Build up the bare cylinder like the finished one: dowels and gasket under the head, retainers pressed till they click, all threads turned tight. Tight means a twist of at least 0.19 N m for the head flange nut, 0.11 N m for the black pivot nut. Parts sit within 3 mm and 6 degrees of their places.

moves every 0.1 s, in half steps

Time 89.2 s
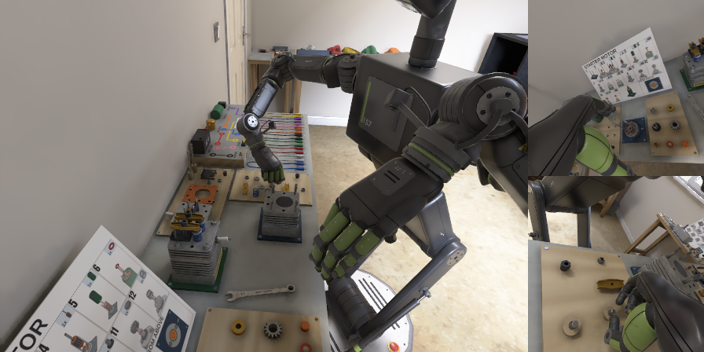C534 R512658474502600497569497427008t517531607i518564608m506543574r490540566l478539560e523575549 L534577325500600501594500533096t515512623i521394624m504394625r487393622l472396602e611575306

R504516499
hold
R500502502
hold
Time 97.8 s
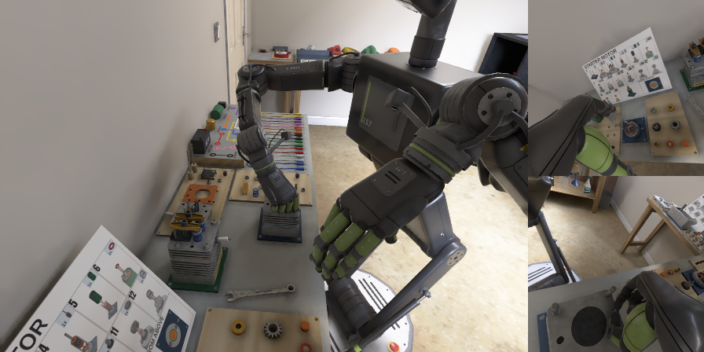C534 R519639416508598517563508423000t517536606i519554608m506545563r490543556l478542550e495572498 L534577325500600501594500533096t515512623i521394624m504394625r487393622l472396602e611575306

R500496502
R500494502
hold
R502496502
hold
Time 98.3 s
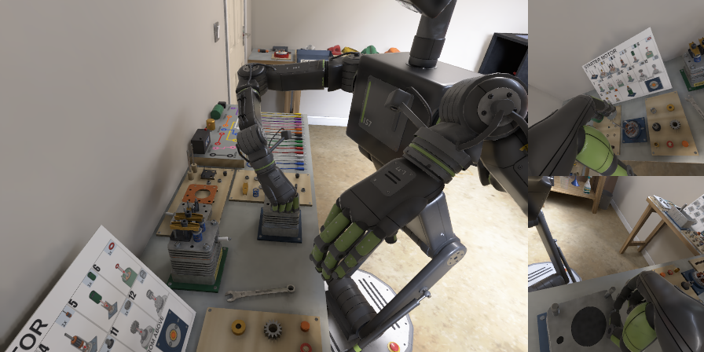C534 R519638416508598517563508423000t517536606i519554608m506545563r490543556l478542550e495572498 L534577325500600501594500533096t515512623i521394624m504394625r487393622l472396602e611575306

hold
Rt501503499i500496498
Rt500501499i500499499
Rt500499500i500501500
Rt500497500i500503500
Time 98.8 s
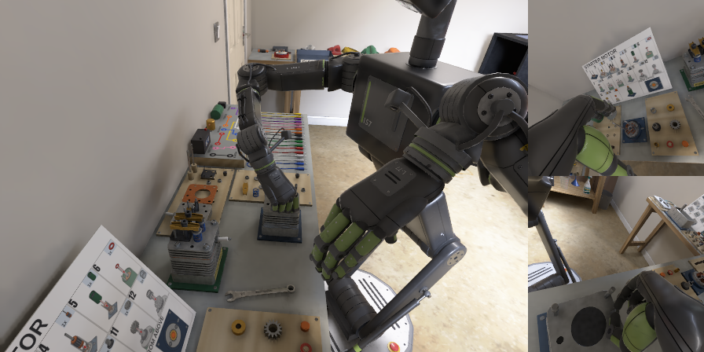C534 R519638415508598517563508423000t517535606i519555608m506545563r490543556l478542550e495572498 L534577325500600501594500533096t515512623i521394624m504394625r487393622l472396602e611575306

Rt500495501i500505500
Rt500496500
Rt500499500i499504500m500499503r500498502l500499502
Rm500498507r500499504l500499503
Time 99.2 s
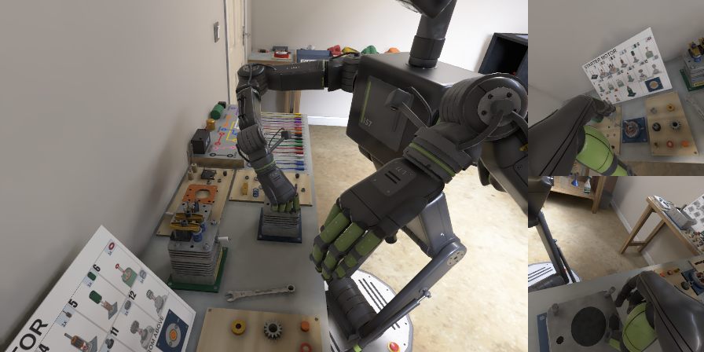C534 R519638415508598517563508423007t517531607i519560608m506545563r490543556l478542551e495572498 L534577325500600501594500533096t515512623i521394624m504394625r487393622l472396602e611575306

Rm500498507r500498507l501498506
Rm500499507l501499503
R500496502m500500505r500500504
R500492502m500501503r500500502l500500502
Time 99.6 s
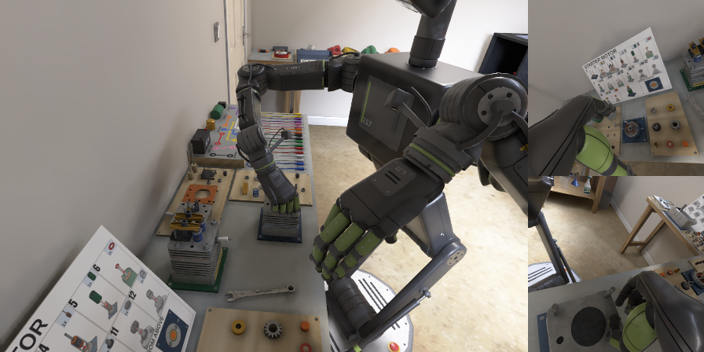C534 R519638415508598517563508423005t517532607i518562608m506543572r490541563l479540555e495572498 L534577325500600501594500533096t515512623i521394624m504394625r487393622l472396602e611575306

R501488504m500501502r500500502
R503488504496500501500r500500502
R502490502492498503500m500500501r500500502l500500502e499490510
R502494502492498503500r500499501
